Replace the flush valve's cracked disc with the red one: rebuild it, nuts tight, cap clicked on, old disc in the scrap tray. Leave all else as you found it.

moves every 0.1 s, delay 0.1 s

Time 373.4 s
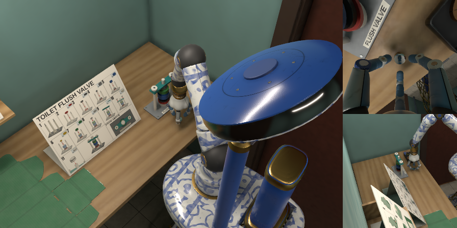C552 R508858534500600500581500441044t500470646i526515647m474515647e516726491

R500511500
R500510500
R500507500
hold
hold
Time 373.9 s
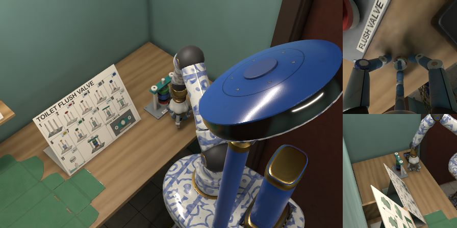C552 R507863534500600500581500441044t500470646i526515646m474515646e515730494

Rt500504500i496497500m504497500
hold
Rt500505500
Rt500504500i496498500m504498500
R500501500t500504500i496498500m504498500
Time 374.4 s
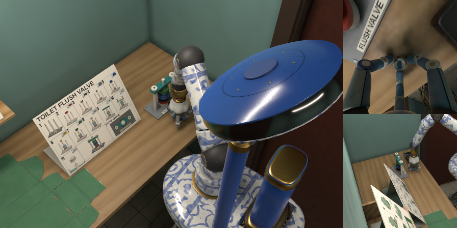C552 R507863534500600500581500441036t500475646i522513646m478513646e515730494

Rt500502500i499499500m501499500
Rt500514494i482489491m518490491
Rt500528484i467481476m533481476
Rt500534478i461477465m539477466
Rt500532480i462479468m536478470
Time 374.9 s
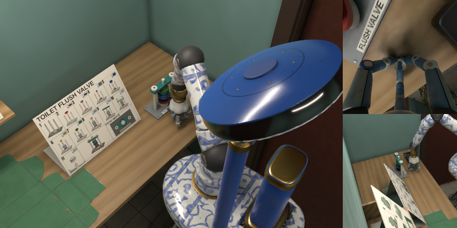C552 R507864534500600500581500441025t500480645i518510645m483511645e515730494

Rt500530481i462480469m535478471
Ri462481470m534478472
Ri463481470m533478472
hold
hold
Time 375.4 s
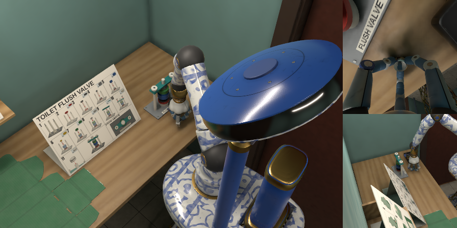C552 R507864534500600500581500441024t500480645i518510645m483511644e515730494

hold
R500496500i462480469m534478471
R500491500
R500482501
R499473503
R496465506
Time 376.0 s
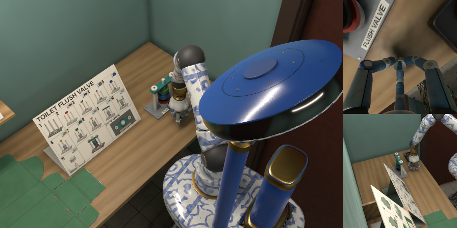C552 R507858535500600500581500441024t500480645i518510645m483510644e515728492

R493458510
R490455514
R488455517
R486456520
R486457521e502494494
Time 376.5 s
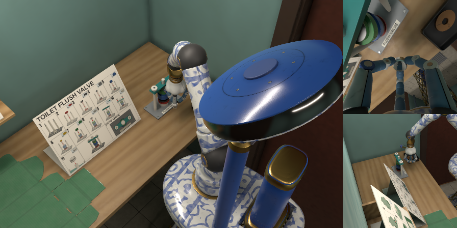C552 R503836541500600501581500441024t500480645i518510645m483510644e516718482

R485458523e502497498
R484459525
R482462527
R480465529
R482478526
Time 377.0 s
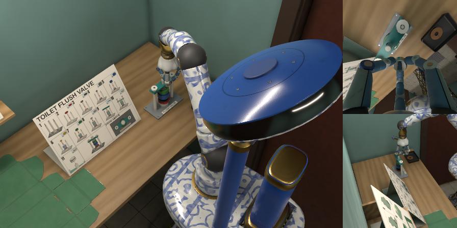C552 R494814554500600500581500441024t500480645i518510645m483510644e516717481

R487496519
R493507510
R497506504
hold
R500500500
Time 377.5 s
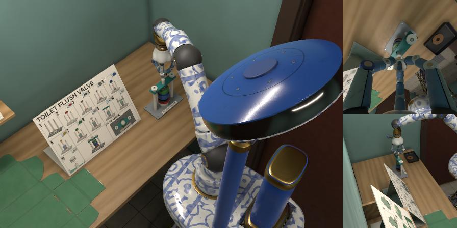C552 R489812560500600500581500441024t500480645i518510645m483510644e513723486

hold
R500500499
R498501499
R498505499i462481469m533477472
R499513499
R500516499
R500515500
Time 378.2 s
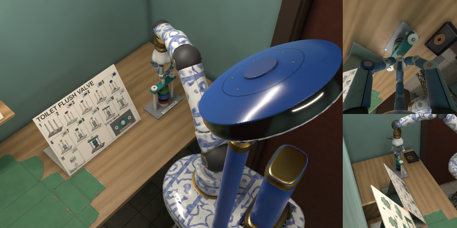C552 R489815560500600500581500441024t500480645i517511645m482510645e512724487

R500512500
R500512500t500529482i465479471m536480471
R500511500i466479472m536480472
R500511500t500529483i467479473m536481472
R500510499
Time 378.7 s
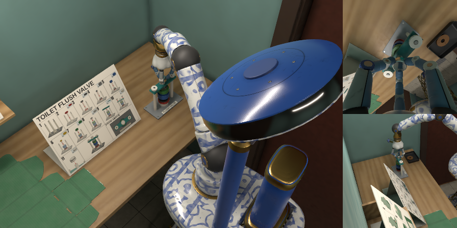C552 R489821560500600500581500441024t500480645i516511645m482509645e511726489

Rt500528483
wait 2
R499503499
R499501499t500529482i466479472
R499498499
R499496499
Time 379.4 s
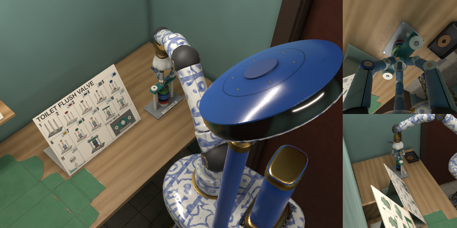C552 R489822560500600500581500441024t500480645i517511645m482509645e511726489

hold
hold
R499498499t500516493i480488489m520489489
R499500499t500501500i499500500m501500500
Rt500499500i500501500m499500500
Rt500499499i500500499
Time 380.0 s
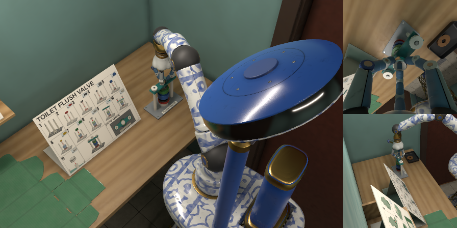C552 R489822560500600500581500441027t500479646i519512646m481511646e511726489

Rt500498499i500500499m499500499
R500498500t500498500i501501500m498501500
R500488500t500490501i508505500m491505500
R501477499t500485501i516509500m486508501
R504469493t500481501i518510500m484510501
R507466486t500481501i517509501m483510501
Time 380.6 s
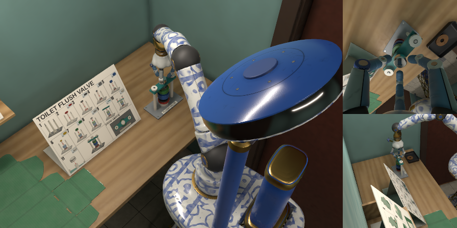C552 R489817560500600500581500441047t500468646i527517646m473515646e511724487

R513466476t500482501i515508501m484510501
R518467467t500487500i512506500m487508500
R522469460
R523473457
R524478456
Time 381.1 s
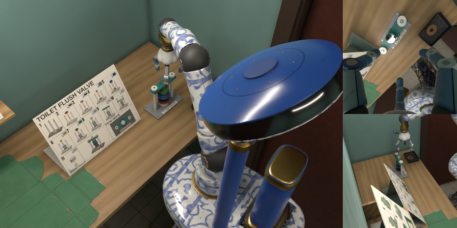C552 R496800546500600501581501441097t500443647i549528646m451528647e518710472

R524483457
R520492464
R515500474
R508503486
R503502495
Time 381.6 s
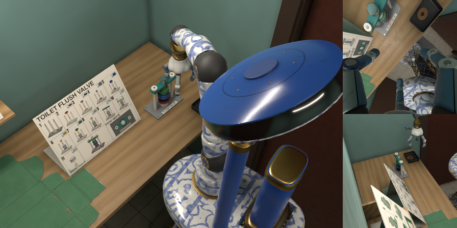C552 R507794527500600501581501441099t500443647i550529646m450529647e528700453

hold
hold
hold
hold
hold
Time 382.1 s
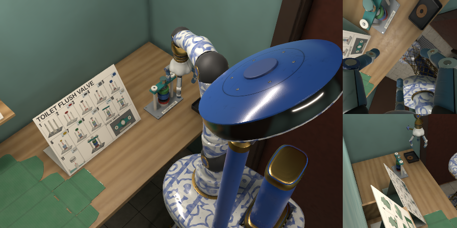C552 R508794525500600500581500441099t500443647i550529646m450529647e529700453

hold
hold
hold
hold
hold
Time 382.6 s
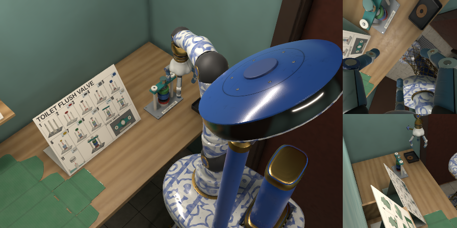C552 R508794525500600500581500441099t500443647i550529646m450529647e528700453

done
